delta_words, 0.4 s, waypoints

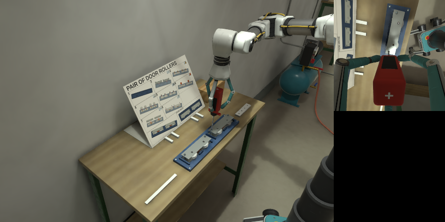R 201 628 878, -1 100 -2, 49 -1 -87, 43, tips 0 -29 199, 24 14 199, -25 11 199. Base. Camera 801, -1 60 80, 100 1 0

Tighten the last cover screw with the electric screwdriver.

R right 17 up 23 away 19 tipaway 0 close 15t501517496i480484492m513490496 B500500500
